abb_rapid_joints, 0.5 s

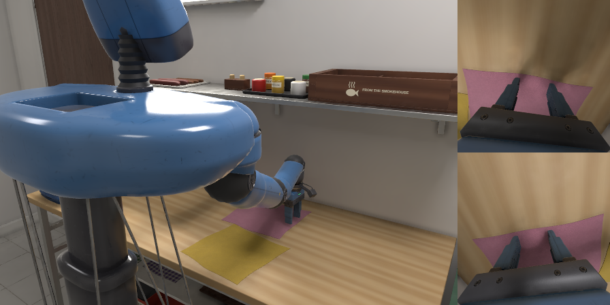R joints -13 56 38 0 -94 -74, 705 -73 26, 0 0 -100, -100 5 0, 56. L joints -5 53 43 0 -97 -89, 711 166 26, 0 0 -100, 100 -6 0, 56. Torso joints 592. Base. Camera -518 -654 724, 77 56 -30, 58 -81 -2
T_ROB_R: MoveAbsJ [-13.0,56.1,38.0,-0.3,-94.2,-74.4], vmax, fine, tool0;
T_ROB_R: g_MoveTo 56.4;
T_ROB_L: MoveAbsJ [-4.5,53.5,43.2,0.0,-96.8,-88.7], vmax, fine, tool0;
T_ROB_L: g_MoveTo 56.1;
Set_torso [591.5];
Set_base [0.0,0.0,0.0];

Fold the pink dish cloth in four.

T_ROB_R: MoveAbsJ [-12.9,57.0,33.5,-0.2,-90.6,-74.3], vmax, fine, tool0;
T_ROB_L: MoveAbsJ [-4.7,54.4,38.4,-0.5,-93.2,-89.0], vmax, fine, tool0;
Set_base [0.0,0.2,0.0];
